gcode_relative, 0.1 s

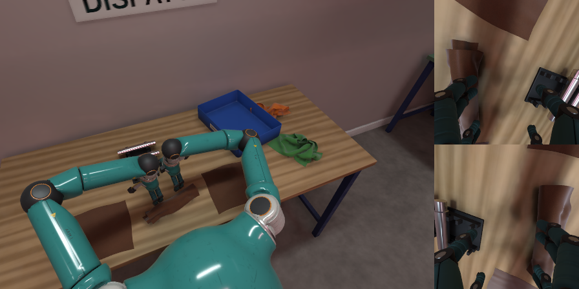R 488 -93 75, 26 4 -96, -95 -15 -27, 100, tips 0 -59 146, 12 58 147, -12 58 147. L 472 6 76, 29 5 -96, 94 16 29, 100, tips 0 59 146, 12 -57 147, -12 -58 147. Base. Camera -181 104 977, 58 -37 -72, -53 -85 1

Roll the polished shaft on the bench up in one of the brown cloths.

T1 G91 G1 X-6.5 Y-1.0 Z0.2 A0.0 B0.0 C0.0 S100.3
T2 G91 G1 X-6.1 Y-1.1 Z0.2 A-0.1 B0.4 C-0.1 S99.5
